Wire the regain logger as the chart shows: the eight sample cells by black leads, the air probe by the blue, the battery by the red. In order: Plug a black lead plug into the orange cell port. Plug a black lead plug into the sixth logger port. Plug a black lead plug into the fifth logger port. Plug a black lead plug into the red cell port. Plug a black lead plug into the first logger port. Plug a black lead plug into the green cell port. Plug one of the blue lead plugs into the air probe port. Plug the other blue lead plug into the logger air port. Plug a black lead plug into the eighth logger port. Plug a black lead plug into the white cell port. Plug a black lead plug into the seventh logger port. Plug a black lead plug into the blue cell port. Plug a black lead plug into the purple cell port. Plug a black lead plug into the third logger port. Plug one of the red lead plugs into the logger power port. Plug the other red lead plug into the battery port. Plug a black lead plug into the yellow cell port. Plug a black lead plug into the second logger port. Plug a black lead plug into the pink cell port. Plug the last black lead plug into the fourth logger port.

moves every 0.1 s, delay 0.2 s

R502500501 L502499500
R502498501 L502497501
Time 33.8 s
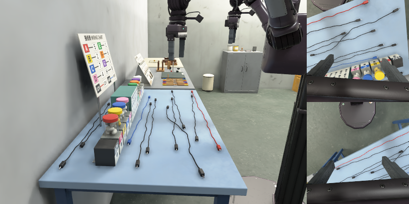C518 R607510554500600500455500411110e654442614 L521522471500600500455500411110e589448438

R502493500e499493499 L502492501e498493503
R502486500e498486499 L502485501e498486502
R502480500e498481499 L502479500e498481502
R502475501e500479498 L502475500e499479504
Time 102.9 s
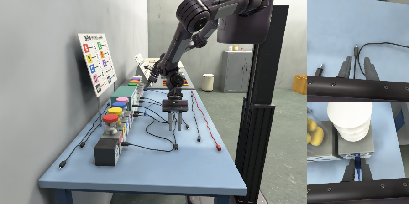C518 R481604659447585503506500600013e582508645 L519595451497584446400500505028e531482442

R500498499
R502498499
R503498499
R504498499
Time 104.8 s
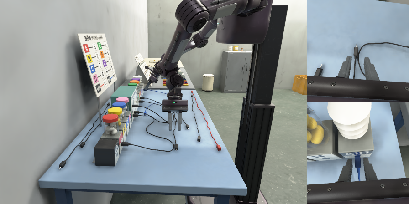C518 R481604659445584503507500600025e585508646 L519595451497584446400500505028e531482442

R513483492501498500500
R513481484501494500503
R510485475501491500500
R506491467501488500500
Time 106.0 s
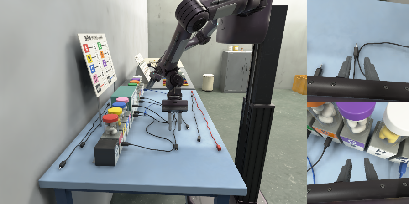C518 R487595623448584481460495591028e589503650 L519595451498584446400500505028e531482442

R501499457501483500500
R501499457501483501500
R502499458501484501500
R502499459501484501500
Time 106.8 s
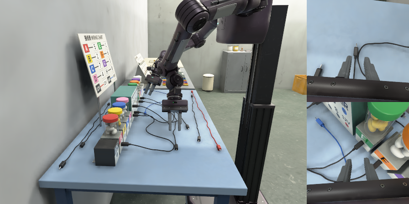C518 R487595585461584461420491559028e577510641 L519595451498584446400500505028e531482442

R502499458500484502500
R503499459500484502500
R502499459501484501500
R502499461501484501500
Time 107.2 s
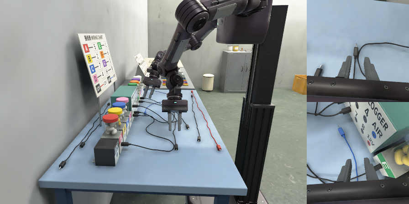C518 R487595567470583453408488537028e568512633 L519595451498584446400500505028e531482442

R502499466500486501500
R502499474500489501500
R502499483500493501500
R502499490500496500500
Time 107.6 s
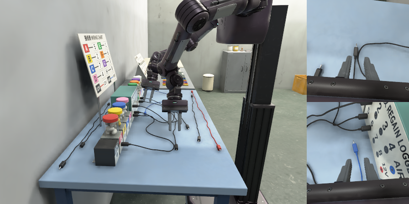C518 R487595550480583448402486515028e560513625 L519595451498584446400500505028e531482442

R502499497500499500500
hold
hold
hold
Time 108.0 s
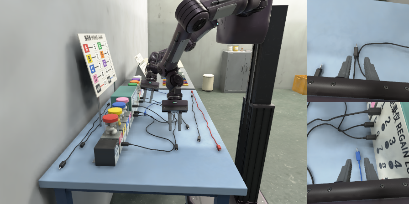C518 R487595547483583447401486510028e558513623 L519595451498584446400500505028e531482442

hold
R501499500
hold
R501500500
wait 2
R500503499500500499500
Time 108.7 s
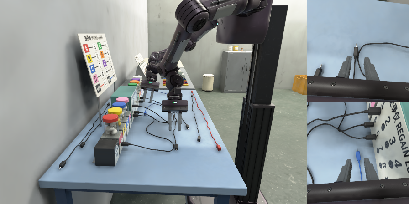C518 R487595547483583447402486510028e558513623 L519595451498584446400500505028e531482442

R498509497499500497500
R497518493499500496500
R496524490500500496500e481496472
R497523489500501497500e481494473
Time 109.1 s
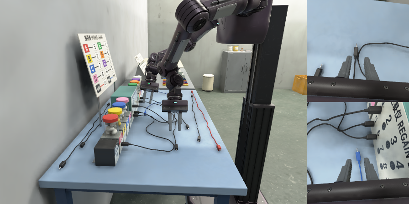C518 R486598546485583447401489511028e555513618 L519595451498584446400500505028e531482442

R497518490e486496477
R500513493e491498483
R500506496e493499488
hold
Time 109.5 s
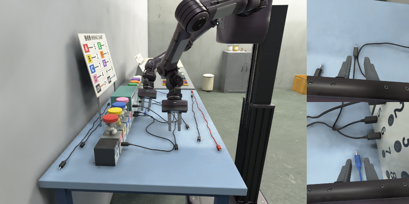C518 R485609540488584446401493511028e550512609 L519596451498584446400500505028e531481442

R502500500
hold
R502499500500500500472
R501499500
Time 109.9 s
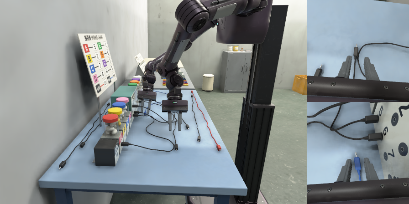C518 R484610540488584447401493511028e549512608 L519595451498584446400500505028e531481442

hold
hold
hold
hold
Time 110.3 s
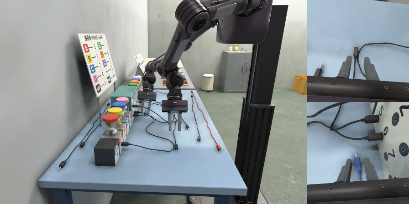C518 R484610540488584447401493511028e549512608 L519595451498584446400500504028e531481442

hold
hold
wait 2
R502495503e496494502
R503490507e496491510
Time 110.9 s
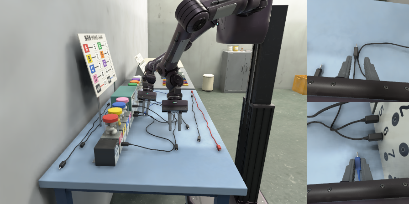C518 R484610540488584447401493511013e549512608 L519595451498584446400500505028e531481442

R503485511500502500500e499491517
R503482512500505500500
R503483512500508499500
R503486510500512499500
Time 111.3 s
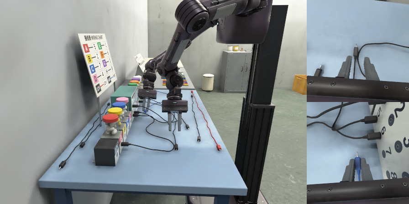C518 R485605543486584447401493514013e550508616 L519596451498584446400500505028e531482442

R501490507499515500500
R500491506499516500500
R500492507500517499500
R500492506500517499500
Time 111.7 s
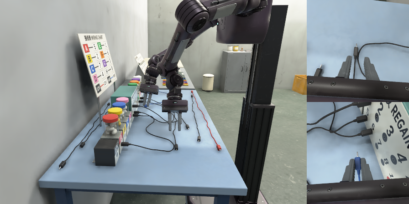C518 R485600547477584450406494533013e555509624 L519595451498584446400500505028e531482442

R501493506499517500500e513508506
R500492507499517500500e514508505
R501492507499517500500
R501492507500517500500
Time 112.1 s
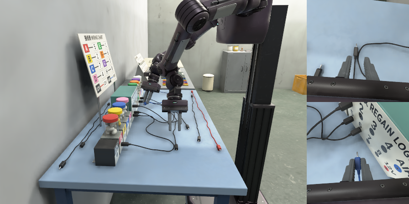C518 R485597549466584457418495556013e562511628 L519595451498584446400500504028e531481442

R501493506500517499500
R501493506499517499500
R501493507499517500500
R501493507500517500500
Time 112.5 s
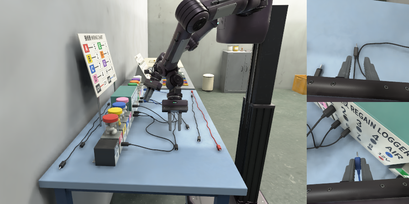C518 R485593552457584467435497576013e566513630 L519595451498584446400500505028e531481442

R501492507500517500500
R502492507499517500500
R502493507499517500500
R501493507499517500500
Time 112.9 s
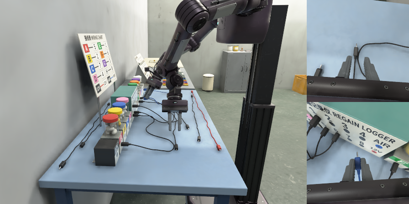C518 R485590556450584479458498591013e569515630 L519595451498584446400500505028e531481442

R502492506499517500500
R502492507500517500500
R501494507500516500500
R499496507500515500500
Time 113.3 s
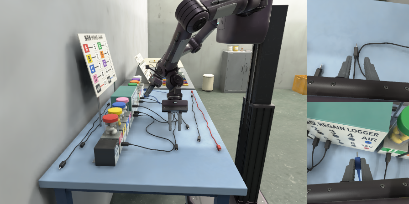C518 R485587559446584491483499599013e570517629 L519595451498584446400500505028e531481442

R494501505499512500500
R490506504499508500500
R490507503500504500500
R491506502
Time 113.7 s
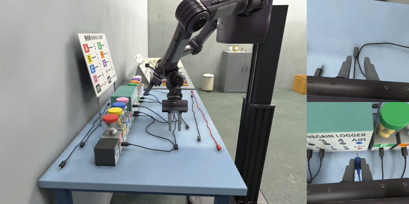C518 R483587561445584502504500600013e570519625 L519595451498584446400500505028e531481442

R495504501
hold
hold
hold
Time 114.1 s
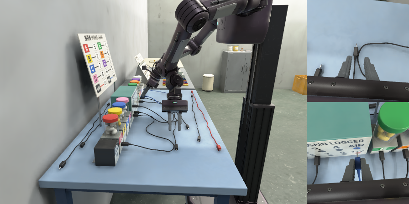C518 R480590562446584504506500600013e568519624 L519595451498584446400500505028e531481442

hold
R499499500
R497499500500501500500
R496499500
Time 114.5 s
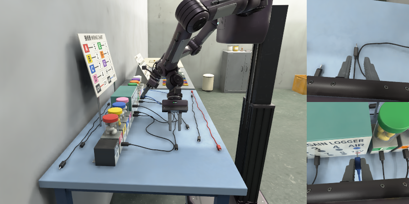C518 R480589562446584503506500600013e568519624 L519595451498584446400500505028e531481442

R496499501
R496499501
R496499500
R495499500
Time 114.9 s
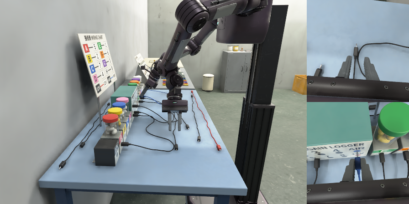C518 R477589562446584504507500600013e567519622 L519595451498584446400500505028e531481442

R494498501
R494497501
R493497501
R493497501
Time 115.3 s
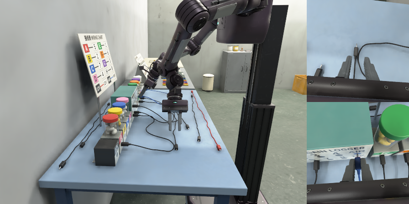C518 R476590562446584504507500600013e566519621 L519595451498584446400500505028e531481442

R492497501
R490497501
R489497501
hold
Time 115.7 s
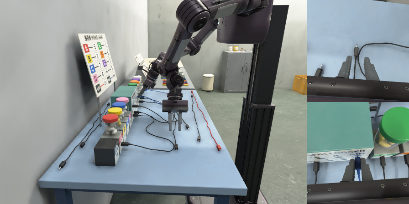C518 R475590562447585504507499600013e565519620 L519595451497584446400500505028e531481442

hold
R494497501
R496497501
R499497501
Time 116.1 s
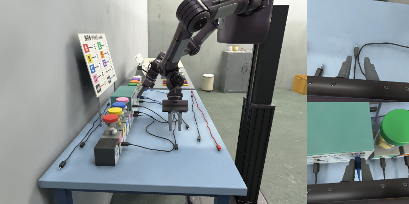C518 R474590562447585504506499600013e565519620 L519595451497584446400500505028e531482442

R501497500
R502497500
R504497500
hold
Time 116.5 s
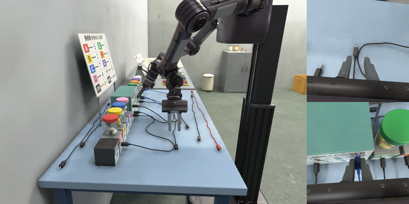C518 R474590562446584504507500600013e565519621 L519596451498584446400500504028e531481442

hold
R502498500500500500500
hold
hold
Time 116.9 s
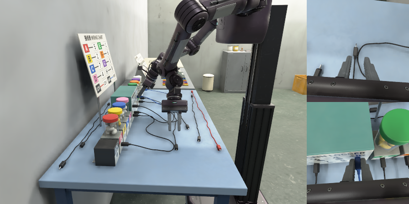C518 R474590562446584504507500600013e565519621 L519595451498584446400500504028e531481442

hold
R503498501500500500514
R503498501500500500512
hold
hold
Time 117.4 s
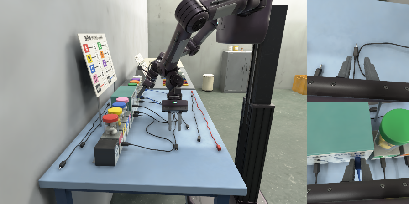C518 R474590562446584504507500600013e565519621 L519595451498584446400500504028e531481442

hold
hold
R501498500
R505493499500500501500
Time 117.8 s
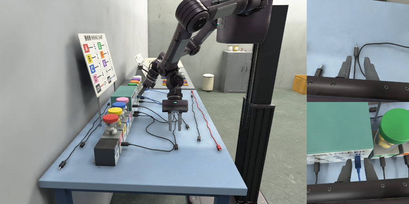C518 R475589562446584504507500600027e565519621 L519595451497584446400500505028e531481442

R511487500500501501500
R517483503500503501500
R520484506500506500500
R521490511500510500500
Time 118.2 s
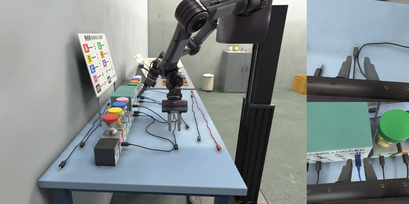C518 R477585562445584504508500600025e568519624 L519595451498584446400500505028e531481442

R520496514500514500503 L501499500
R519502517500517500500
R519505518500518500500
R520506518500518500500
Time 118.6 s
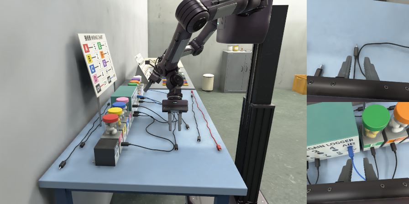C518 R486582567447584514525500597025e574521626 L519595451498584446400500505028e531481442

R520506518500518500500
R521506519500518500500
R521505519500518500500
R521505518501518500500
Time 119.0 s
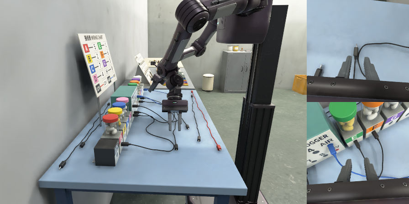C518 R495585575453584527551501586028e579522628 L519595451498584446400500505028e531481442

R521506517501518500500
R521506517500518500500
R521506518500519500500
R521505518500519500500
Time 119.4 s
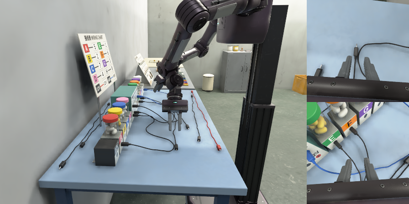C518 R504588583463584540573500568028e584524628 L519595451498584446400500504028e531481442

R521505517500518500500
R521505517500518500500
R522506517500518500500
R522506517500518500500
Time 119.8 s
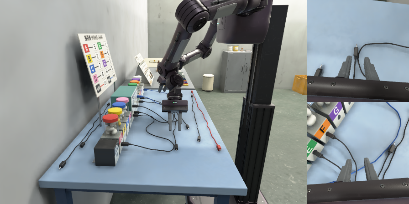C518 R513590591475584548590501545028e590526628 L519595451498584446400500505028e531481442

R521505517500518500500
R521505516500518500500
R521505515501517500500
R519505514501515499500
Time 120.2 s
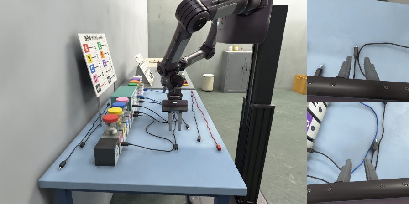C518 R522593599490584553598501518028e596527627 L519595451498584446400500505028e531481442

R515504511500512500500
R510502507500508500500
R506500505500505500500
hold
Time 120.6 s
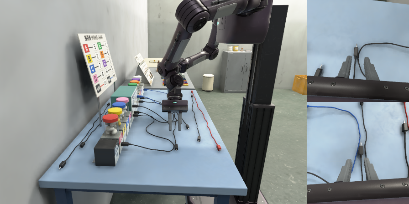C518 R530595604502584554600500496028e600528626 L519595451498584446400500505028e531481442

hold
hold
R501503507500500500491 L501503494500500500491
R502507515 L502507486
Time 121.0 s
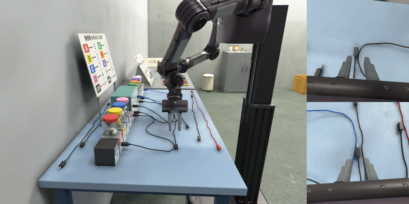C518 R531595605503584554600500493028e601528626 L519595451498584446400500505028e531481442

R503513524500501500500 L503513478
R503517529 L503518474e513511484
R503520526500501500500 L503520476e516516484
R502520519 L502520481e513516490
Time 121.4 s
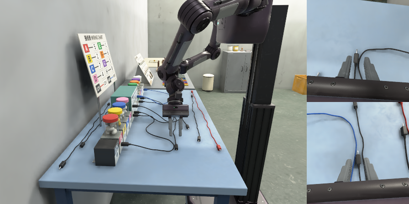C518 R531601614504584554600500492019e604527628 L520601442498584445400500504019e534484437

R501518511 L500517489e508514497
R501514505 L500513497e505512500
R500507496 L501506507e503510502
R500502488 L502501513e500508505
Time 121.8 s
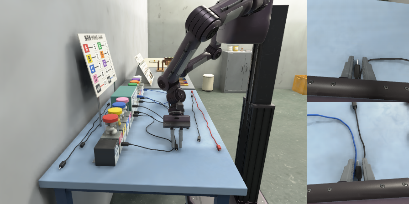C518 R532609620505584554600500492019e604528627 L520609437498584446400500504019e539490434

R500499487 L502499513
R500499490 L501500510
R500499494 L501499506
L501499502
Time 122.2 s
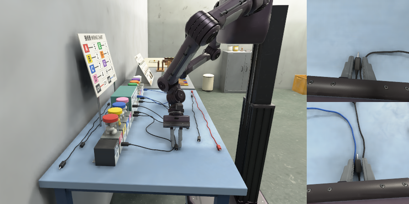C518 R531609615505584554600500492019e602528626 L520610442498584446400500505019e538493436

hold
R501500500500500500481 L501499500500500500481
L501500500
hold
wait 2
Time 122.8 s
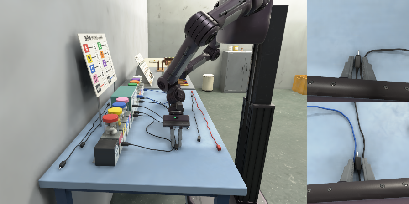C518 R531610615505584554600500492019e602529626 L520610442498584446400500505019e538493437

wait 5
L501499501
hold
hold
hold
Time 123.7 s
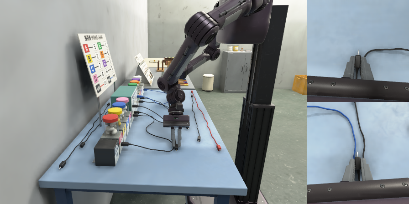C518 R531610615505584554600500492013e602529626 L520610443498584446400500505013e538493437

R501495498 L501494503
R500490495 L501489507500501500500
R498485493500497500500 L499484515500503500500
R495482494500494500500 L497481523500506500500
R490484500500490500500 L492482530500510500500
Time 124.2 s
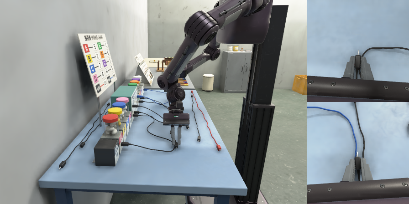C518 R531607613504584554600500492013e602528626 L520607445497584446400500506013e537492437

R486488506500486500500 L488485536500514500500
R484491510500484501500 L486488540499516500500
R483493513500482501500 L485490541499518500500
R483494513500481500500 L484491541500519501500e487496527
